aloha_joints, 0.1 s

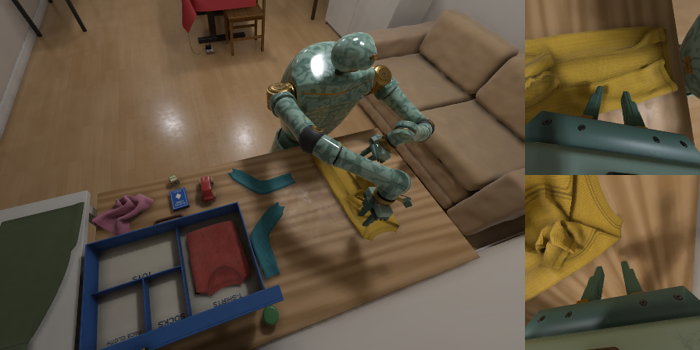R joints 123 5 -108 54 -115 106 -63, 694 -91 860, 12 -17 -98, 96 -23 16, 32. L joints 82 32 -54 121 131 -117 11, 443 52 844, -15 -43 -89, -94 35 -1, 33. Torso joints 136. Base. Camera 895 -587 1677, -51 20 -84, 31 95 4
[1.432, 0.555, -0.944, 2.103, 2.286, -2.035, 0.189, 0.30, 2.155, 0.089, -1.880, 0.935, -2.002, 1.849, -1.098, 0.29, 0.136, 0.000, 0.000, 0.000]

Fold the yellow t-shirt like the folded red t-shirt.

[1.476, 0.595, -0.930, 2.031, 2.286, -2.072, 0.205, 0.30, 2.139, 0.148, -1.830, 0.967, -1.967, 1.792, -1.160, 0.29, 0.136, 0.000, 0.000, 0.000]
